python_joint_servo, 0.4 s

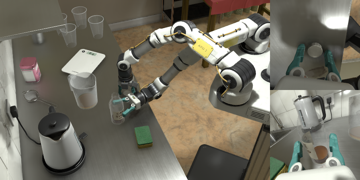R joints -50 86 -10 56 -13 -55 -163, 510 336 982, 50 87 0, 87 -50 0, 72. L joints -19 65 -30 75 -143 -50 -91, 557 186 932, 0 0 -100, -94 -35 0, 52. Torso joints 772. Camera -25 1148 2018, 35 -63 -69, -89 -46 -4
right.servo_j([-0.875, 1.505, -0.174, 0.976, -0.225, -0.958, -2.836])
right.gripper.move(0.072)
left.servo_j([-0.332, 1.134, -0.532, 1.317, -2.494, -0.865, -1.586])
left.gripper.move(0.052)
torso.move(0.772)

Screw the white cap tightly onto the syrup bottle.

right.servo_j([-0.869, 1.588, -0.173, 0.792, -0.228, -0.857, -2.817])
left.servo_j([-0.335, 1.143, -0.537, 1.312, -2.483, -0.864, -1.590])
torso.move(0.771)
